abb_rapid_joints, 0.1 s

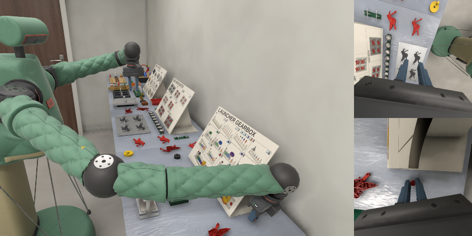R joints 74 54 -68 47 -87 97 65, 884 -715 22, -9 29 -95, 96 29 0, 14. L joints 99 38 -77 125 106 -101 1, 568 53 291, 0 0 -100, -100 -3 0, 25. Torso joints 574. Base. Camera 449 -1209 613, 27 89 -37, 96 -28 3
T_ROB_R: MoveAbsJ [73.7,54.0,-67.8,47.1,-87.0,97.3,65.1], vmax, fine, tool0;
T_ROB_R: g_MoveTo 13.9;
T_ROB_L: MoveAbsJ [98.7,37.7,-77.0,124.7,105.8,-100.6,0.7], vmax, fine, tool0;
T_ROB_L: g_MoveTo 25.0;
Set_torso [574.2];
Set_base [0.0,0.0,0.0];

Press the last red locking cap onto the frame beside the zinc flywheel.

T_ROB_R: MoveAbsJ [75.9,56.4,-68.8,51.1,-86.0,100.0,64.1], vmax, fine, tool0;
T_ROB_R: g_MoveTo 0.0;
T_ROB_L: MoveAbsJ [98.7,37.7,-77.0,124.8,105.8,-100.6,0.7], vmax, fine, tool0;
